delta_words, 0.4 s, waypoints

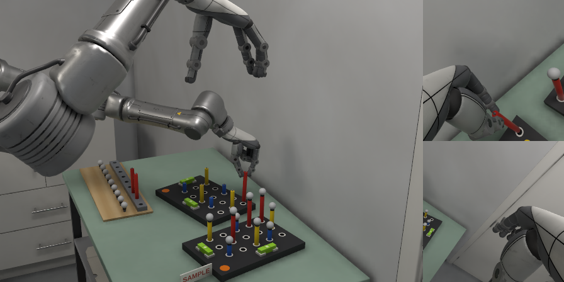R 18 229 939, 0 100 0, 92 0 40, 104, tips 9 -10 133, 25 112 135, 7 113 135, -11 113 131. L 99 669 1502, 1 100 1, -96 1 -28, 0, tips 17 -39 134, 17 -62 136, 7 -49 68, -12 -47 60. Base. Camera 792, 0 36 93, 100 0 0

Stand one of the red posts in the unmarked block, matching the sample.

R right 0 tipaway 0 L left 1 down 9 tipaway 0t501486496i502514495m500501501r500501500 B500500500
